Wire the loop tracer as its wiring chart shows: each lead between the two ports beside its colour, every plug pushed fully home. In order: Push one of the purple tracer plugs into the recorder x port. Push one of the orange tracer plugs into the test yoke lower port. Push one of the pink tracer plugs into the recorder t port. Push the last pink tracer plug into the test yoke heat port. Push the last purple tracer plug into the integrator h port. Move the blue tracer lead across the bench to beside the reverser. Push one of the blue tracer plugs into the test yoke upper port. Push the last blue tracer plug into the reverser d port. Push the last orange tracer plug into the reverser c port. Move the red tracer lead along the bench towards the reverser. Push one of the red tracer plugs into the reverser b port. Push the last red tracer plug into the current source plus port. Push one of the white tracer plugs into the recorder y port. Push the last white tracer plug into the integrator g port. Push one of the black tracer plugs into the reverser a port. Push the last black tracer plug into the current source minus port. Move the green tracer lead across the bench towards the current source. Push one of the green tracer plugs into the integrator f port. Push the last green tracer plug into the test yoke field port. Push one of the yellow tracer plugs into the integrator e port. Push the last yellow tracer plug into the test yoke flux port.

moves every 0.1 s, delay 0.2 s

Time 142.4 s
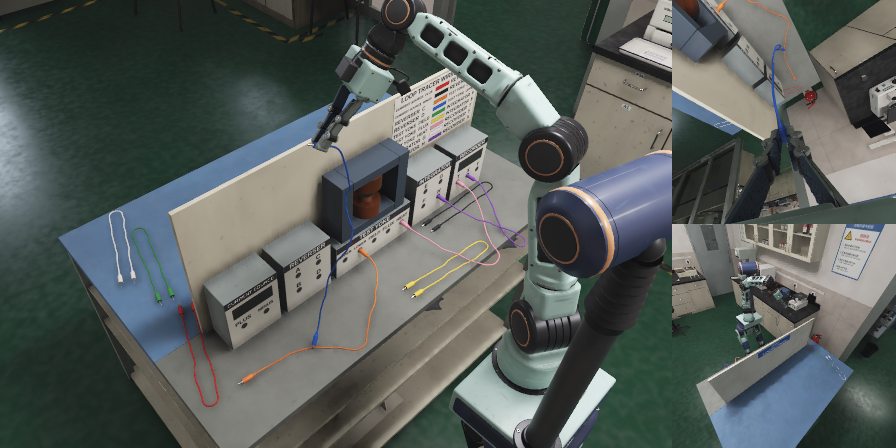C545 R496672480448583481535500406011e592648439

R499474502499507504500
R499487502499505503500
R499496503499503502500
hold
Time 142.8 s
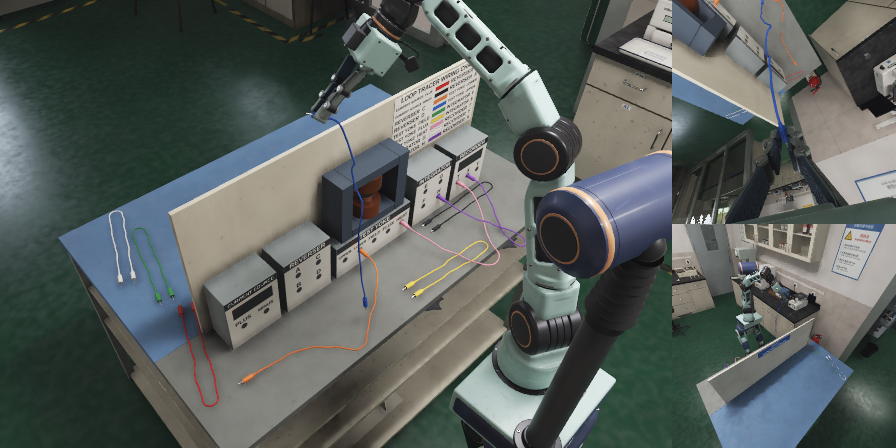C545 R496655480440579486523500403011e590649441

hold
hold
hold
hold
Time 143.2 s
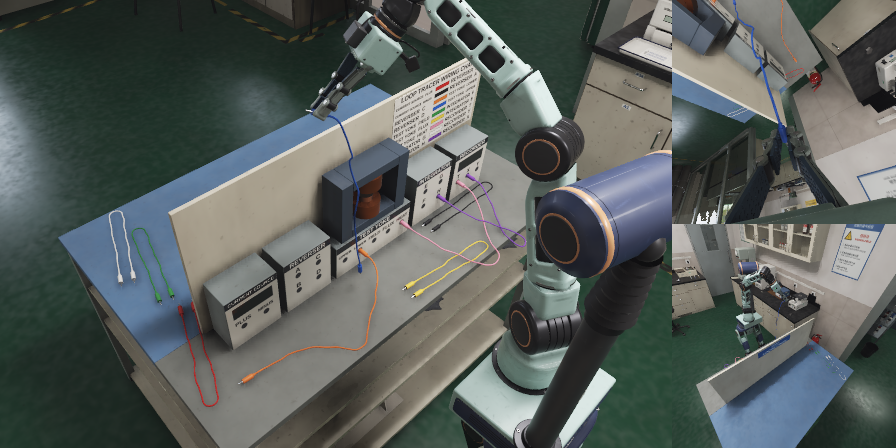C545 R495655481439578486522500402011e591648440

hold
hold
hold
hold
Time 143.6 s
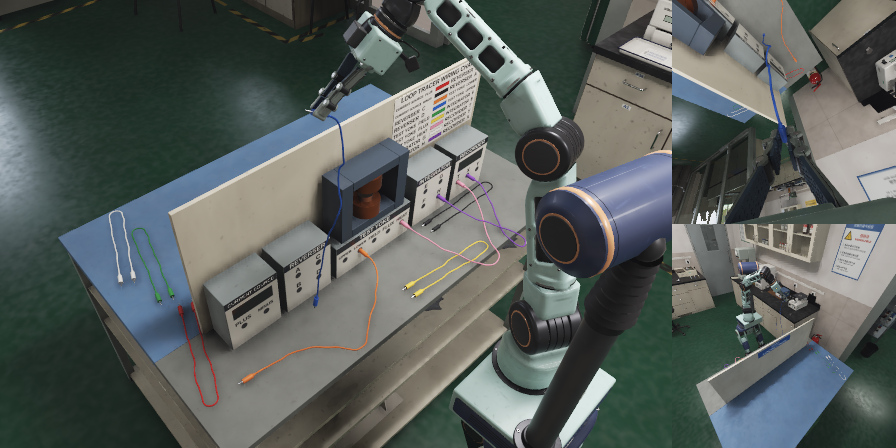C545 R495655481439578486522500402011e591648440

hold
hold
hold
hold
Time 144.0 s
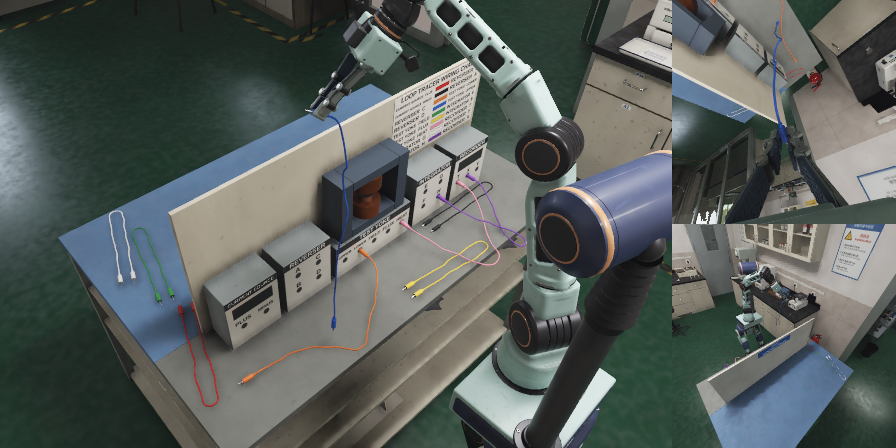C545 R495655481439578486522500402011e591648440

hold
hold
hold
hold
